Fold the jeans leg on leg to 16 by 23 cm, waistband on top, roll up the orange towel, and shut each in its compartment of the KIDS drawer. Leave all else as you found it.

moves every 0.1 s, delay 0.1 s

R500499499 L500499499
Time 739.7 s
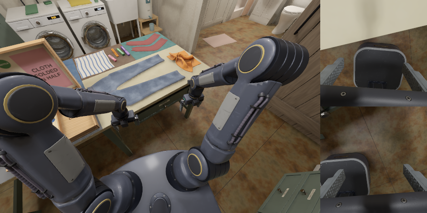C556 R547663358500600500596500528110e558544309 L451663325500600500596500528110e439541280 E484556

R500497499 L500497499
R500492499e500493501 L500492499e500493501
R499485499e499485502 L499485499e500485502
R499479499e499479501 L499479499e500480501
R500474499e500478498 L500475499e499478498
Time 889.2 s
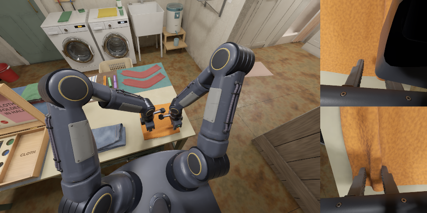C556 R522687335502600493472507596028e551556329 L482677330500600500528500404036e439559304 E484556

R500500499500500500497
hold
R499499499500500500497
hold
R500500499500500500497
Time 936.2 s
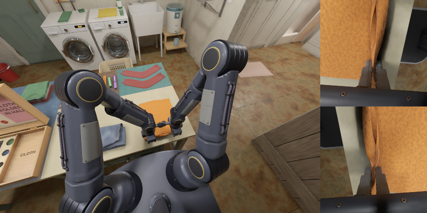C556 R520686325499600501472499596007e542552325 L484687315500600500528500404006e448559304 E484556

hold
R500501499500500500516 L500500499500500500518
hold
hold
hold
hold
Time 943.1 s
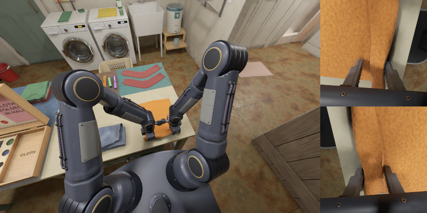C556 R519686328500600500472500596040e544554326 L483686319500600500528500404040e445560305 E484556

R498494504 L498494504
R498495505 L498495504
R498496505 L498496504
R498497505 L498497505
R498498506 L498497505
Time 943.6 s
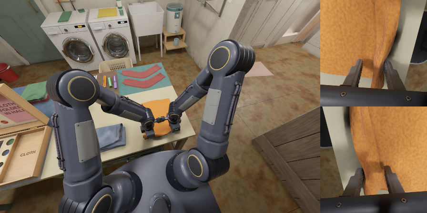C556 R518684331500600500472500596040e548553325 L482684322500600500528500404040e443559305 E484556

R498498506 L498498505
R498498506 L498499505
R498498506 L498499505
R497499506 L498499506
R497500506 L498499506
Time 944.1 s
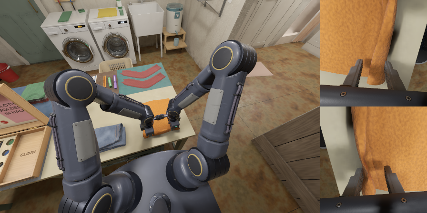C556 R517683335500600500472500596040e550554326 L481683325500600500528500404040e441560305 E484556

R498500506 L498500505
R498499506 L498500505
R498499506 L498499506
R497500506 L498499506
R498500505 L498500504
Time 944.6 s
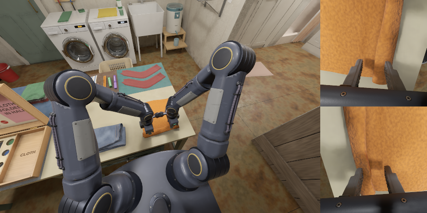C556 R516683339500600500472500596040e550555327 L480683329500600500528500404040e439561306 E484556

R498500504 L498500503
R499500502 L499500502
hold
hold
hold
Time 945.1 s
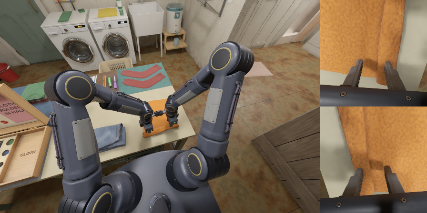C556 R515683341500600500472500596040e550556328 L480683330500600500528500404040e439562307 E484556

R499499501 L499499501
R499499503 L498499504
R498500506 L498499506
R497500508 L497500508
R497500508500500501500 L497500509
R497499509 L497499509
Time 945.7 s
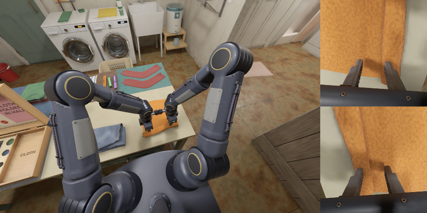C556 R514683343500600500472500596040e550557329 L479683333500600500528500404040e437563307 E484556

R497499509 L497499508
R497499509 L497500508
R497499509 L497500508
R497499509 L497499508
R497500507 L497499507500500500500
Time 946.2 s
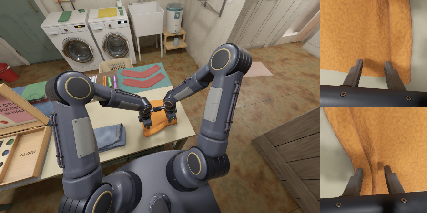C556 R513683349499600500472500596040e552559331 L478683338500600500528500404040e436565309 E484556

R498500504 L498500504
R499499502 L499500502
R499499500
hold
hold
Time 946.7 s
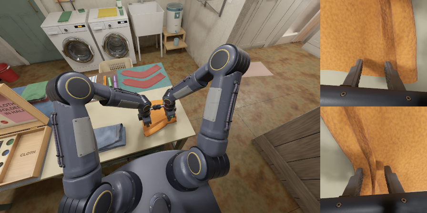C556 R512683351499600500472500596040e551560332 L477683341500600500528500404040e435566309 E484556

hold
hold
R500499499
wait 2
R500499497 L500495499500500500516
R501499494 L500491498
R502499491 L501487496
R502500490501500499500 L503487494
R502500490 L505489492
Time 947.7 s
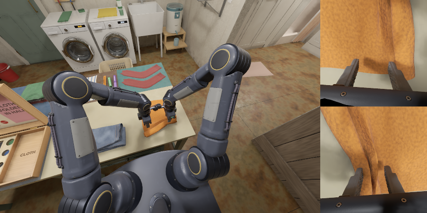C556 R513683349500600500472500596040e551559331 L477680340500600500528500404056e434564308 E484556

R502499491 L505493489
R502499492 L507495486
R502499492 L508496484
R502500492 L507497483
R502500492 L506498484
